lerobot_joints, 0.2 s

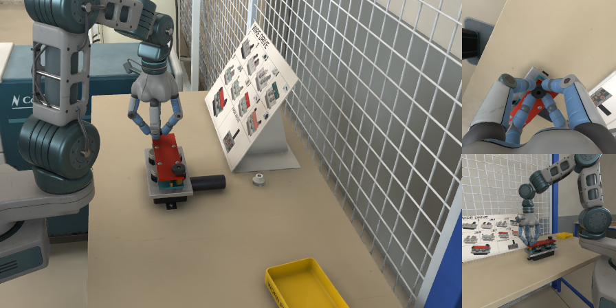R joints 17 -46 4 118 0 58 58, 492 109 117, 0 0 -100, 88 -47 0, 23, tips 0 -21 156, 20 0 157, 0 21 157, -22 0 157. Torso joints 578. Base. Camera 23 -908 773, 48 69 -54, 84 -54 6
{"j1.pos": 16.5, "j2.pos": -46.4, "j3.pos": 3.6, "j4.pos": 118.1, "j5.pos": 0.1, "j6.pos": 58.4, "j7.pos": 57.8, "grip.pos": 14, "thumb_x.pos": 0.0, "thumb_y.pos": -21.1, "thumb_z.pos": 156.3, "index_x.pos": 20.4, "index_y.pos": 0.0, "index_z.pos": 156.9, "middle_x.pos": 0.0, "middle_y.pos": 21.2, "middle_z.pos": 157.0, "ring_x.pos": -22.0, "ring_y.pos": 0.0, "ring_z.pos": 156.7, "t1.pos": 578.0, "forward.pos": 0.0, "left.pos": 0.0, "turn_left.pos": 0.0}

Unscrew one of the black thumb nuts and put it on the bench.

{"j1.pos": 18.9, "j2.pos": -49.7, "j3.pos": 4.4, "j4.pos": 116.6, "j5.pos": 0.2, "j6.pos": 59.1, "j7.pos": 31.7, "grip.pos": 5, "thumb_x.pos": 0.0, "thumb_y.pos": -1.2, "thumb_z.pos": 145.5, "index_x.pos": -10.4, "index_y.pos": 0.0, "index_z.pos": 138.0, "middle_x.pos": 0.0, "middle_y.pos": -10.5, "middle_z.pos": 137.1, "ring_x.pos": 7.7, "ring_y.pos": 0.0, "ring_z.pos": 138.0, "t1.pos": 578.3, "forward.pos": 0.3, "left.pos": 0.0, "turn_left.pos": 0.0}
